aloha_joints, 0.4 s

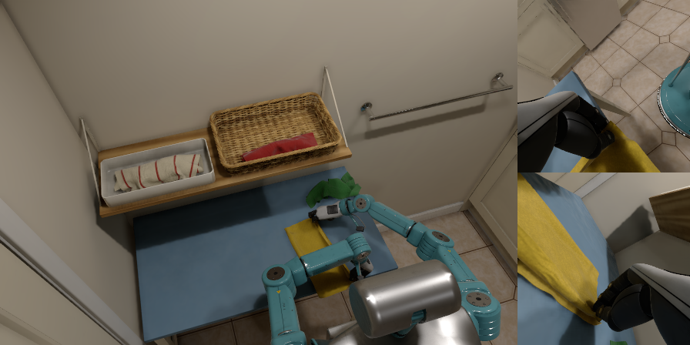R joints 67 20 -64 58 102 -41 -76, 647 -49 24, 33 24 -91, 14 94 30, 0, tips 13 49 121, 21 53 124, 4 54 125. L joints 73 -2 -84 87 63 -84 -2, 381 -84 26, -1 44 -90, -3 90 44, 0, tips 19 -48 121, 22 -58 126, 5 -49 123. Torso joints 251. Base. Camera -85 346 1386, 60 -14 -79, -27 -96 -3
[1.280, -0.037, -1.465, 1.515, 1.102, -1.468, -0.034, 0.00, 0.019, -0.048, 0.121, 0.022, -0.058, 0.126, 0.005, -0.049, 0.123, 1.170, 0.357, -1.115, 1.005, 1.773, -0.718, -1.323, 0.00, 0.013, 0.049, 0.121, 0.021, 0.053, 0.124, 0.004, 0.054, 0.125, 0.251, 0.000, 0.000, 0.000]

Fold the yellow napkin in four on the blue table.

[1.296, -0.035, -1.482, 1.518, 1.120, -1.446, -0.025, 0.08, 0.014, -0.035, 0.124, 0.021, -0.057, 0.125, 0.004, -0.059, 0.126, 1.172, 0.352, -1.110, 0.992, 1.777, -0.721, -1.334, 0.06, 0.015, 0.037, 0.125, 0.021, 0.057, 0.126, 0.004, 0.057, 0.125, 0.251, 0.000, 0.000, 0.000]
